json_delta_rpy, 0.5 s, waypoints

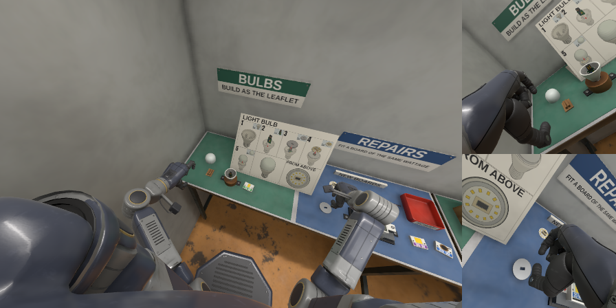R 445 -338 91, 0 0 -100, 96 -27 0, 8, tips 17 30 107, 18 63 108, 6 44 74, -10 40 66, -21 39 60. L 398 259 139, 46 -11 -88, -86 21 -47, 37, tips 15 -11 113, 15 -82 114, 6 -43 74, -10 -40 66, -21 -39 60. Base. Camera 106 17 704, 61 14 -78, 22 -98 0

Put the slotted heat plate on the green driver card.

{"right": {"position": {"x": -2.6, "y": -9.5, "z": -47.7}, "rotation": {"roll": 0.0, "pitch": -0.1, "yaw": 0.1}, "grip": 0.39, "thumb": {"thumb_x": -3.6, "thumb_y": -18.8, "thumb_z": 5.9}, "index": {"index_x": -3.5, "index_y": 19.9, "index_z": 6.0}, "middle": {"middle_x": -0.1, "middle_y": 0.0, "middle_z": 0.1}, "ring": {"ring_x": -0.1, "ring_y": -0.4, "ring_z": 0.5}, "little": {"little_x": 0.4, "little_y": 0.0, "little_z": 0.1}}, "left": {"position": {"x": 0.0, "y": 0.1, "z": 0.6}, "thumb": {"thumb_x": -0.1, "thumb_y": 0.0, "thumb_z": 0.0}, "index": {"index_x": -0.2, "index_y": -0.3, "index_z": 0.4}, "middle": {"middle_x": 0.0, "middle_y": 0.0, "middle_z": -0.8}, "ring": {"ring_x": 0.0, "ring_y": -0.1, "ring_z": 0.0}, "little": {"little_x": 0.2, "little_y": 0.1, "little_z": 0.1}}, "base": {"forward": -0.1, "left": -0.2, "turn_left": 0.0}}
